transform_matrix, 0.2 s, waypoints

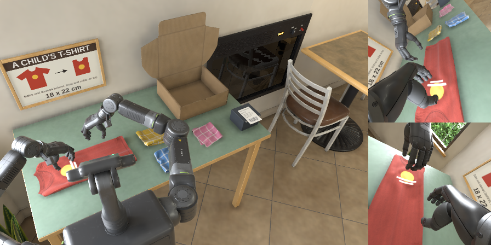R 625 -86 107, 0 0 -100, 42 91 0, 49, tips 15 15 124, 21 79 126, 4 79 125, -13 79 122, -28 82 109. L 540 79 106, 0 0 -100, -42 91 0, 49, tips 15 -15 124, 21 -79 125, 4 -79 125, -12 -79 122, -28 -81 110. Base. Camera -365 57 1157, 60 -38 -71, -50 -87 4
right matrix: -0.910 0.415 0.001 0.625 0.415 0.910 0.000 -0.086 -0.001 0.000 -1.000 0.107; gripper: 0.049; thumb: 0.015 0.015 0.124; index: 0.021 0.079 0.126; middle: 0.004 0.079 0.125; ring: -0.013 0.079 0.122; little: -0.028 0.082 0.109
left matrix: -0.910 -0.415 0.000 0.540 -0.415 0.910 0.003 0.079 -0.002 0.003 -1.000 0.106; gripper: 0.049; thumb: 0.015 -0.015 0.124; index: 0.021 -0.079 0.125; middle: 0.004 -0.079 0.125; ring: -0.012 -0.079 0.122; little: -0.028 -0.081 0.110
base: 0.000 0.000 0.000

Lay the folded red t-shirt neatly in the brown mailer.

right matrix: -0.953 0.302 -0.002 0.626 0.302 0.953 0.000 -0.063 0.001 -0.001 -1.000 0.101
left matrix: -0.952 -0.307 0.001 0.529 -0.307 0.952 -0.001 0.053 -0.001 -0.001 -1.000 0.100; gripper: 0.050; index: 0.021 -0.079 0.126; ring: -0.013 -0.079 0.122
